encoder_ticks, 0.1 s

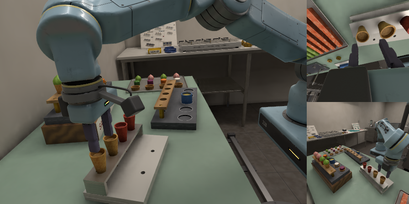R joints -17 58 29 48 -53 94 23, 662 316 984, 0 0 -100, -21 -98 0, 46. Torso joints 507. Base. Camera 531 637 1186, 6 -93 -37, -100 -3 -8
1854,2705,2380,2599,1445,3118,2311,46,507,0,0,2048

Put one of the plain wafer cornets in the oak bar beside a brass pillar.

1848,2717,2376,2577,1442,3127,2307,40,507,0,0,2048
